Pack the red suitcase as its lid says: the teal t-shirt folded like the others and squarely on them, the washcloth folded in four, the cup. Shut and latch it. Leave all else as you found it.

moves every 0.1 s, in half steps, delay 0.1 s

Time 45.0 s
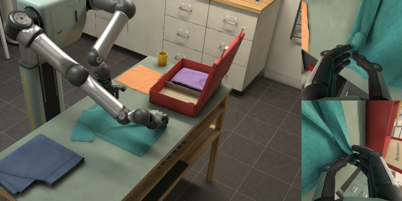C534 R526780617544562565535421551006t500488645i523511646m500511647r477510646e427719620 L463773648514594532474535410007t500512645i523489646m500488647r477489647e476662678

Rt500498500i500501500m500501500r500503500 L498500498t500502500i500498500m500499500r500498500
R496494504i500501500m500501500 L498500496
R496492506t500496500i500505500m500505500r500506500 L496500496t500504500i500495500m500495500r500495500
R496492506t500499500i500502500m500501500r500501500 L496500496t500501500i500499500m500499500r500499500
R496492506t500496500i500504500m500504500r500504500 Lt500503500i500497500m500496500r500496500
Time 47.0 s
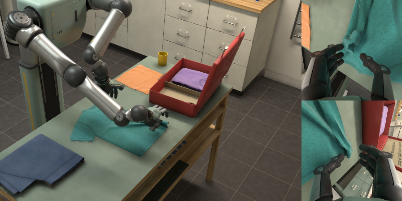C534 R523772613544562564535422552039t500471645i523528646m500528647r477528646e425716613 L461766642514594531474534410042t500531645i523471647m500471646r477471647e473658677

R484468490488502504500 L500470512490504506500
R486466490484502506500 L500470516486506508500
R486462492480502508500 L500468520482510510500
R484456488476502508500 L502466524478512510500
R482456488474502510500 L502466528476512512500
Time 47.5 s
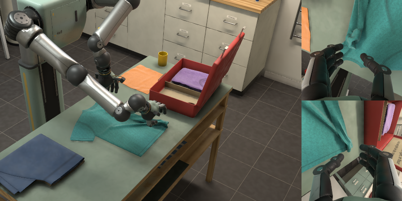C534 R520764609542573554540432561040t500471645i523528646m500528647r477528646e427717618 L461759645510598519466521408044t500532645i523470647m500470646r477470647e481652685

R484460488476502510500 L502468526478512512500
R490476494486500506500 L500480516488508508500
R494492500496500502500
R496498500
hold
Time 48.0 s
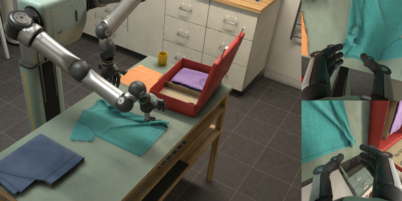C534 R518759606539582542544443569040t500471645i523528646m500528647r477528646e430715622 L461754649504600506458507409044t500532645i523470647m500470646r477470647e492647699

hold
B500498500
B500489500
B500474500
B501459500
